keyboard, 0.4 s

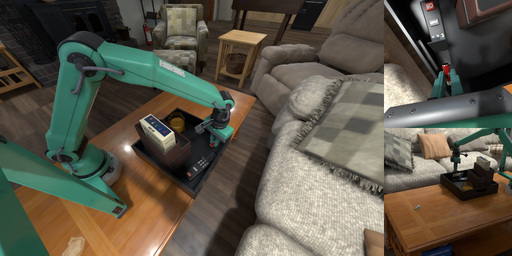R 99 466 327, 0 100 0, -65 0 76, 13. Camera 584, 0 75 66, 100 0 0

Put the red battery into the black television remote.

> a4 f41 s5 x13
